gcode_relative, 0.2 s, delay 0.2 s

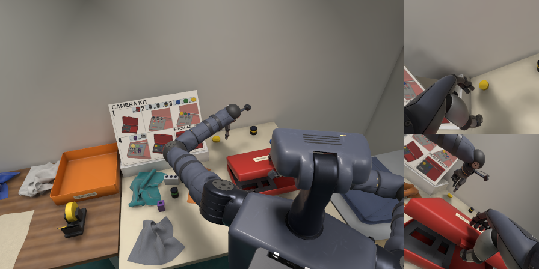R 446 167 154, 25 23 -94, 70 63 34, 60, tips 15 9 125, 21 84 125, 4 84 125, -13 85 121, -27 87 109. L 578 482 122, -1 0 -100, -47 -88 0, 60, tips 15 -10 124, 24 -84 125, 6 -84 125, -10 -40 66, -22 -39 60. Base. Camera -319 5 977, 64 43 -64, 51 -86 -7

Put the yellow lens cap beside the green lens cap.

T1 G91 G1 X0.0 Y0.0 Z0.0 A0.0 B0.0 C0.0 S58.2
T2 G91 G1 X15.8 Y17.9 Z-14.5 A0.2 B0.3 C7.4 S59.6
